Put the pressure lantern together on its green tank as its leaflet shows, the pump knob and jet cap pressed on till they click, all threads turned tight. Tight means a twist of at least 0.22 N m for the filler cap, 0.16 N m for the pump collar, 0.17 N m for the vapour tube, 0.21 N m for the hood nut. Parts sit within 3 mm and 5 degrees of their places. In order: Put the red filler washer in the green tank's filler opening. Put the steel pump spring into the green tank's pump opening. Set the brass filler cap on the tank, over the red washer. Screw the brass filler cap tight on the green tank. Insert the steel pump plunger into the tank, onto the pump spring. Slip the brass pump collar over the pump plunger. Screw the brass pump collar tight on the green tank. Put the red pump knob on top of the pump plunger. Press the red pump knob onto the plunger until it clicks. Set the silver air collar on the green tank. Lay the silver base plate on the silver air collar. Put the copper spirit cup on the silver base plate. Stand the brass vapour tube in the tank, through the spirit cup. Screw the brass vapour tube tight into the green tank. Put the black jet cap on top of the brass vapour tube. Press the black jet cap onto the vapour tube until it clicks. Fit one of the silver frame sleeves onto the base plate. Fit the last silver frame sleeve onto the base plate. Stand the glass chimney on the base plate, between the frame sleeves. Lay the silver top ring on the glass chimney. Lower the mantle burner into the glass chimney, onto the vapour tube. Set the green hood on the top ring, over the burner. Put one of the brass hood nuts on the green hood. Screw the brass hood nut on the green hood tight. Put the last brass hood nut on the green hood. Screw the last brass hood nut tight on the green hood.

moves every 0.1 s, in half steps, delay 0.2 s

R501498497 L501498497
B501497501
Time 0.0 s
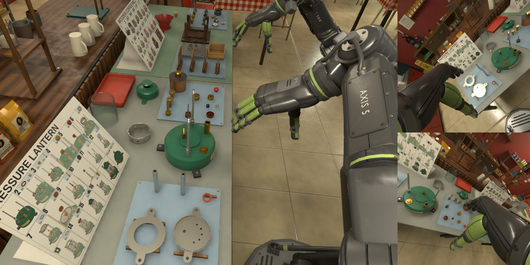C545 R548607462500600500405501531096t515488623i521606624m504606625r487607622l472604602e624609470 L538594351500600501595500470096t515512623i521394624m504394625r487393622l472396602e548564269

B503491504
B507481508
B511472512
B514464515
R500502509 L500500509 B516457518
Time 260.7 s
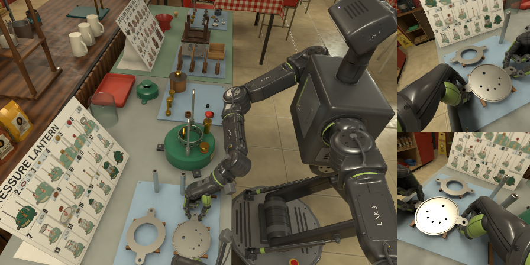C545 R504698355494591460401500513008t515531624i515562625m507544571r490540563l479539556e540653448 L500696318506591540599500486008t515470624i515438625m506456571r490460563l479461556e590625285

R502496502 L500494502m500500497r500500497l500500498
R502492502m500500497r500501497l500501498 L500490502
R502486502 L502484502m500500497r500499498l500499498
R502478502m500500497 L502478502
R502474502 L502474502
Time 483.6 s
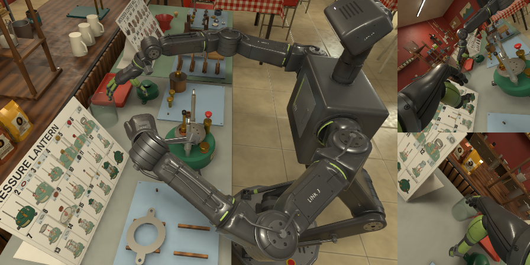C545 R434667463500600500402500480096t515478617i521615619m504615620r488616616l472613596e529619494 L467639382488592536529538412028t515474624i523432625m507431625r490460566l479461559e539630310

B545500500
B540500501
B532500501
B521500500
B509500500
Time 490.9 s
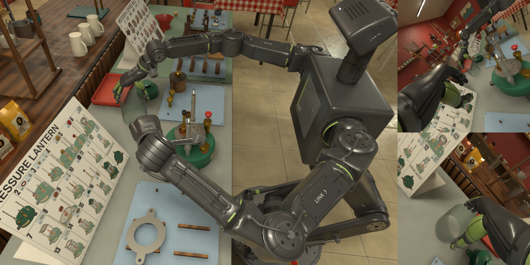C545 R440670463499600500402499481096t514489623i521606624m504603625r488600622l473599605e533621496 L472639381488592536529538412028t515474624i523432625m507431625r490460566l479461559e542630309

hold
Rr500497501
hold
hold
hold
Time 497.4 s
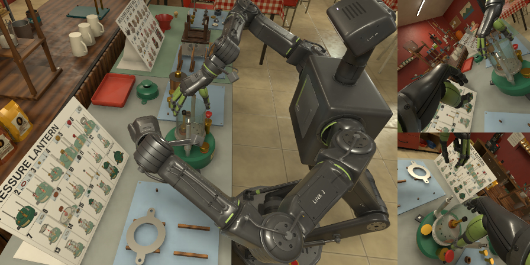C545 R498648426498600499406498466096t514488623i521606624m504603626r487599622l473599605e544598509 L471639381488592536530538412028t515474624i523432625m507431625r490460566l479461559e543630309

R504502502
R502502504t498513503r501497501
hold
R502500502
R502502500i500494502m501493500r500499500
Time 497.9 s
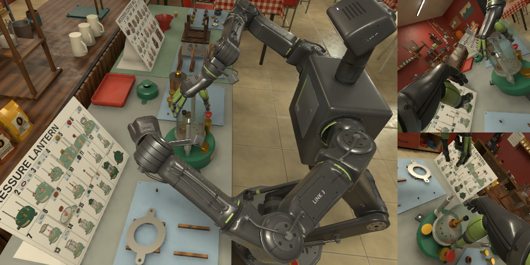C545 R498649426498600499406498466096t514488623i521606624m504603626r488599622l473599605e544599509 L471639381488592536530538412028t515474624i523432625m507431625r490460566l479461559e543630309

R502502502
R502500502
R502502502
R502496502
Rt501513503i499493502m500493500r501498500
hold
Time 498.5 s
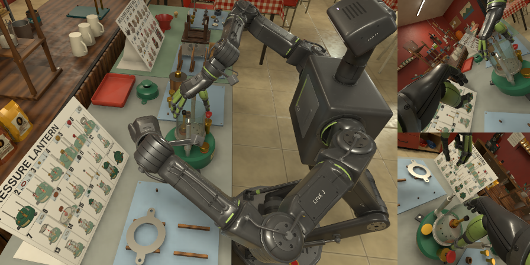C545 R498650426498600499406497466096t513488623i521606624m504603626r487600622l473599605e543600509 L471639381488592536530538412028t515474624i523432625m507431625r490460566l479461559e543630309

hold
hold
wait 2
Lt500502501i501497500
Lt500514502i501482500m500491501r500500503l500500501
Rt500513503r500497501 Lt499535499i500461494m500472499r498493526l501501512
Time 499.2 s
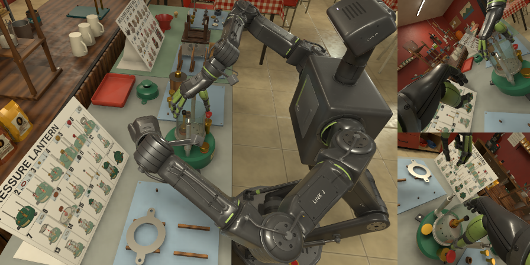C545 R498650426498600499406498466096t515488623i521605624m504603626r488599622l473599605e543600509 L471639381488592536530538412028t515474624i523432625m507431625r490460566l479461559e543630309

Lt499549489i498453488m498455492r495460547l497482539
Lt498544483i497462484m498454485r497419536l493441540
Rt499513503i499495501r500499500 Lt498527484i497478487m498471487r499419509l490420512
Lt501513490i499489492m499486492l492436486
Lm499493495r501482491l498469480
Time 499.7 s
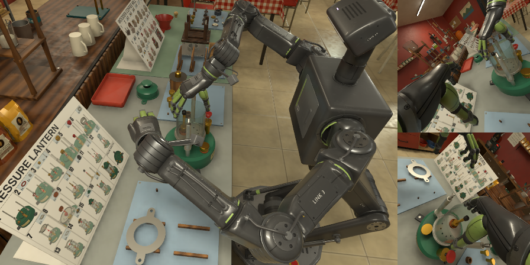C545 R498650426498600499406498466096t515488623i521605624m504603626r487599623l473599605e543600509 L471639381488592536530538412096t514528614i522378612m505381616r487401616l473423606e543630309

Lt502502498l501491491
R502498502t499507502i499498501m500496501l500501500 Lt501500499m500497498l501497496
Rt500501500i500499500m500499500r500499500
Rt500498500i500501499m500502500r500502500l500501499
Rt500497499i500504498m500504499r500504500l500503498 Ll500499499
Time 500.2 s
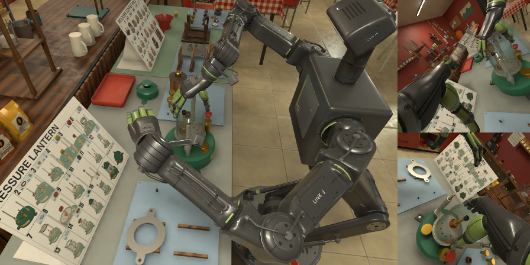C545 R498650426498600499406498466096t515488623i521606624m504603626r487599622l473599605e543600509 L471639381488592536530538412096t515536606i521371607m504370609r488369605l470376584e543630309

Rt500493497i500511494m500509496r500512496l500509494
Rt500492496i500509495r500511496l500510494
Rt500496497i500503498r500508497l499508495
Rt500500499i500498501
Rr500502499
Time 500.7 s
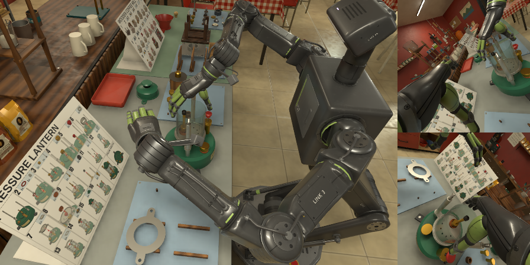C545 R498650426498600499406498466096t515479619i521615619m504612622r487611619l472609599e543600509 L471639381488592536530538412096t515536606i521371607m504370608r488369605l469375583e543630309

Ri500499501
hold
hold
R502464504500498500500 L503520484496486496500t500497503i500504504m500505504r500505504l501504505
R501432512498496502500 L501544466493470493500t500489509i500512510m500513510r500512510l503510511
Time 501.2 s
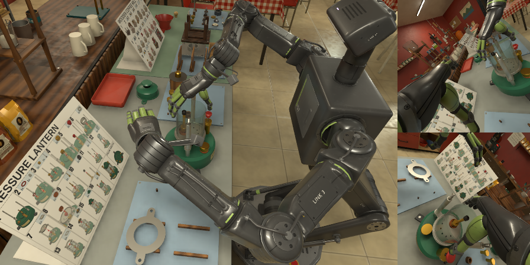C545 R498650426498600499406498466096t515481619i521612620m504613622r487614618l472611598e543600509 L471639381488592536530538412096t515536606i521371607m504370608r488369605l469375583e543630309

R491438537494486506500 L501552458493464491500t500488509r500512510l502510510
R481464564491474511500 L501552460493464491500t500491507i500505504m500505504r500505504l501505505
R472486580489470513500 L499552464491464491500t500499502r500503502l500502502
R471498583489470511500e546544573 L499552464491464491500t500502498i500502501m500501500
R472500580489468511500 L499552460491464493500t500502498m500502501
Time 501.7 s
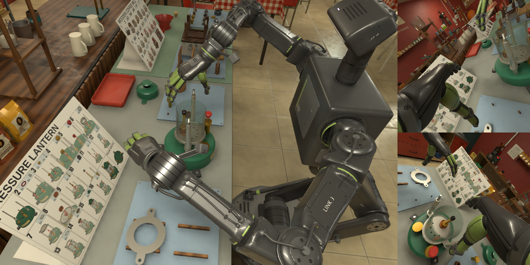C545 R495638435493600493412490453096t515481619i521612620m504613622r487614618l472611598e549600518 L471652370487595527556530423096t515524616i521381616m504381618r488381614l472384594e550631302

R474500578491468513500 L501552458491464493500t500499500
R472502578491468513500 L501552460491464491500t500499501
R472500578489468513500 L499552460491466491500t500494503i500503502m500502501
R472500578489470513500 L497552460491466491500t500499501i500499500m500499500
R472502576491470513500 L499552460491464491500t500495502i500501501m500501501e508500495
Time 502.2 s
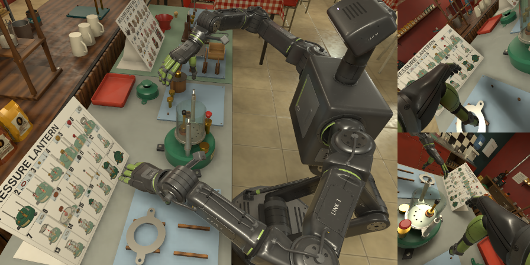C545 R487639454486597482429477433096t515481619i521612620m504613622r487614618l472611598e561613534 L470666360488598516579520442096t515525616i521383617m504383618r488382615l472385595e557632297

R477502566493472511500 L499554458491464491500t500501500i500499500m500499500e504500498
R482500554493478509500 L499552458493464493500
R487500539494484506500 L499550462493466493500i500499499
R490500529496488506500 L499544464491470493500
R495498514 L500534472493476493500
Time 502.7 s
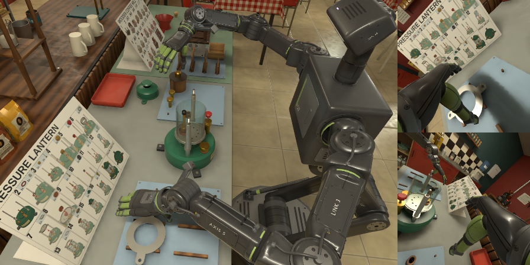C545 R480639474483593468453463420096t515481619i521612620m504613622r487614618l472611598e564623538 L469683347493600505596508475096t515522617i521383618m504383619r488382615l472385595e559633296

R500498504 L501524482496482496500
L501510492498490498500
L502502498
hold
L502498500
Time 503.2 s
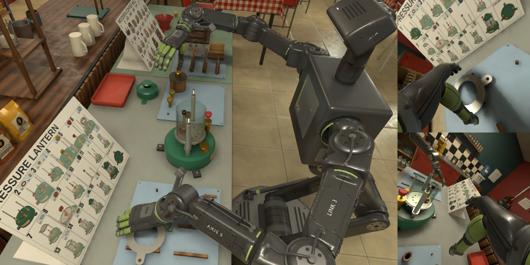C545 R479639477482592466457462418096t515481619i521612620m504613622r487614618l472611598e563625537 L469690341498600500600502492096t515523617i521383617m504383619r488382615l472385595e558635297

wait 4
R502498500 L502498502
hold
hold
hold
L502514500
L502528500
L502530500
L500522500
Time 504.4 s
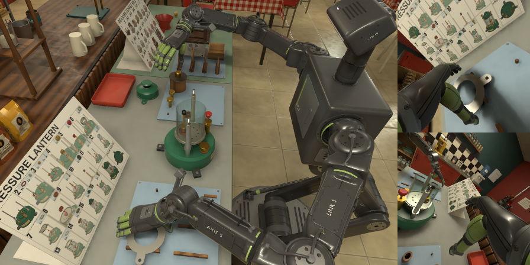C545 R479639477482592466457462418096t515481619i521612620m504613622r487614618l472611598e563624537 L469693341498600500600502491096t515523617i521383617m504382619r488382615l472385595e558636297

hold
L502500500
hold
L502498500
Lt500497502i500505504m500506504r500506504l500506504
Lt500488506i500511507m500512506r500512506l500511508
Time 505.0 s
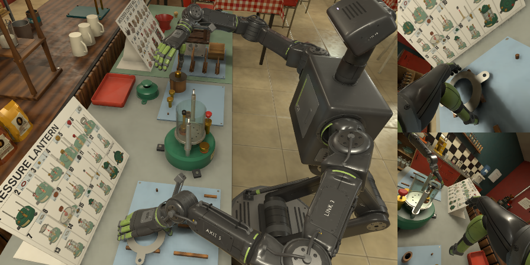C545 R478639477482592466457462418096t515481619i521612620m504613622r487614618l472611598e563624537 L468697341498600500600502491096t515523617i521383617m504382619r488382615l472385595e558638298

Li500513507m500513506r500513505l500510507
Lt500491504i500509504m500507502r500511503l500505504
L502498500500498500500t500497501i500503501m500501500r500503501l501503502
Lt500492502i500503501r500502501
Lt499490502m500501500
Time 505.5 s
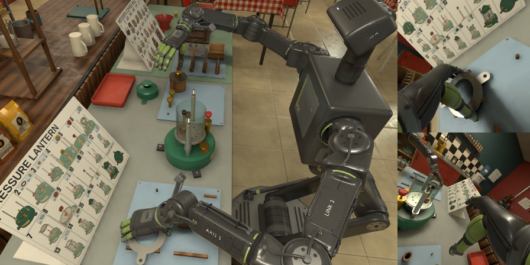C545 R478639477482592466457462418096t515481619i521612620m504613622r487614618l472611598e563624537 L468697341498600500600502492096t515518621i521393624m504392624r487395621l472397603e558638298

Lr500501500
Lt499493502r500501500
Li499505502
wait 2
L502492500
L502486500
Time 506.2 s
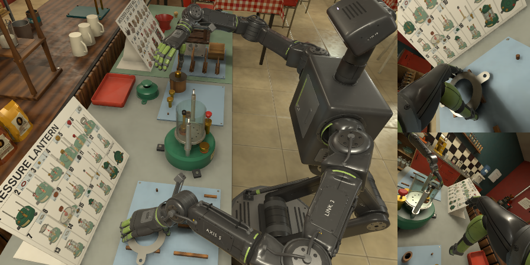C545 R478639477482592466457462418096t515481619i521612620m504613622r487614618l472611598e563625537 L468697341497600500600503492096t516516621i521392623m504390624r487394621l472398604e558638298

L500478502
L500474502t498494501i500504501r501503501
L502470500
L502466500
L502458500t497496501i500499500m500505501r502500500
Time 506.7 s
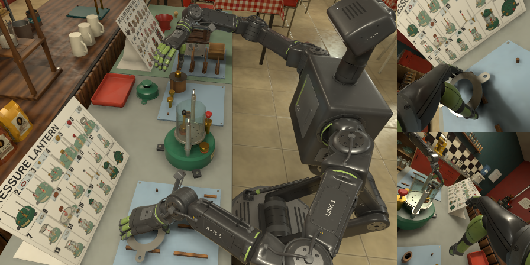C545 R478639476482592466457462418096t515481619i521612620m504613622r487614618l472611598e563625537 L468693341498600500600502492096t516515622i521392623m504390624r487393621l472398604e558637297

L502452500i500498500
L502446500t500496501m500502500r501500500
L500438502t501494502i500502501m500501501l500501501e494474500
L502430502m500501501l500502501
L502426504t501492503i500506501m500507501
